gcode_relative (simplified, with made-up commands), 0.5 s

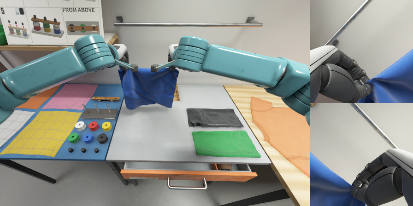R 638 -70 1045, 45 -1 -90, 90 -1 45, 0, tips 16 43 122, 21 55 125, 5 53 124. L 640 124 1045, 44 0 -90, -90 1 -44, 0, tips 16 -42 122, 21 -57 125, 4 -57 124. Base. Head 0 45. Camera 179 0 1292, 71 0 -71, 0 -100 0

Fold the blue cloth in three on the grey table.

T1 G91 G1 X28.7 Y-0.7 Z-2.4 A-0.1 B-4.0 C-0.1 S0.1
T2 G91 G1 X28.4 Y-0.2 Z-2.0 A-0.3 B-4.1 C0.0 S0.0
